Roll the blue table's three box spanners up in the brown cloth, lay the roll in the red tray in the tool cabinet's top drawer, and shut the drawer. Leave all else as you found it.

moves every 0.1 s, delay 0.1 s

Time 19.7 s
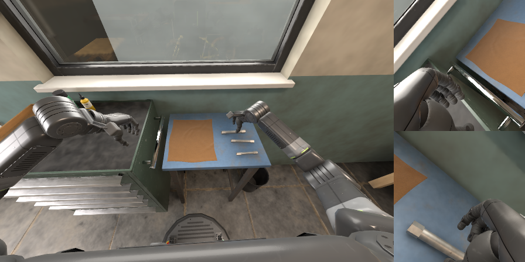C549 R554637377500600500493500600032t515514624i515579625m506544574r490540567l478539560e600601289 L436599329500600500472500404040t515481624i521426625m504426625r488425622l473423609e372582261 E497549

hold
hold
R496506497500501500500t500506500i500495500
R493514495
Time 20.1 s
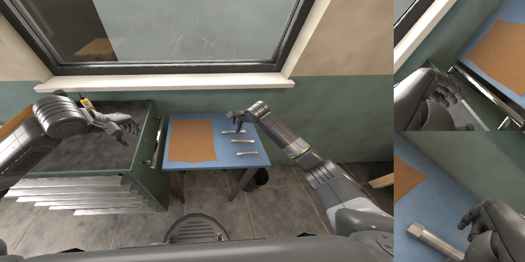C549 R554638377500600500494500600030t515515624i515578625m506544574r490540567l478539560e599601288 L437599329500600500472500404040t515481624i521426625m504426625r488425622l473423609e372582262 E497549

R493518495500501500500t500505500i500495500
R497517497t500504500i500495500
R499514498t500503500
R500509499t500503500i500496500
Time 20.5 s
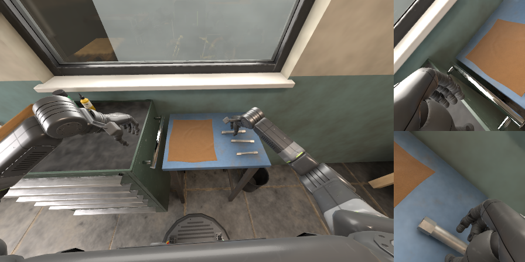C549 R552645376500600500495500600021t515521624i516572625m506544574r490540567l478539560e598604287 L437599329500600500472500404040t515481624i521426625m504426625r488425622l473423609e372582262 E497549

R500504499t500504500i500495500
R500501499
Rt499504500i499495500
Rt500504500i500495500
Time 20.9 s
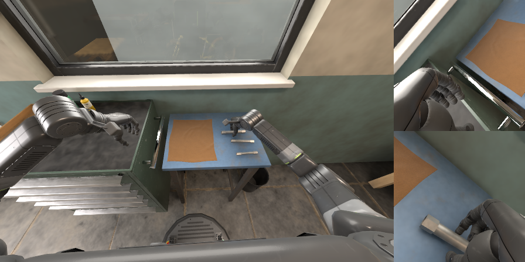C549 R552646376500600500495500600015t515525624i515567626m506544574r490540567l478539560e597605287 L437599329500600500472500404040t515481624i521426625m504426625r488425622l473423609e372582262 E497549

Rt500504500i499500500
Rt500504500i500502500
Rt500504500
Rt500504500
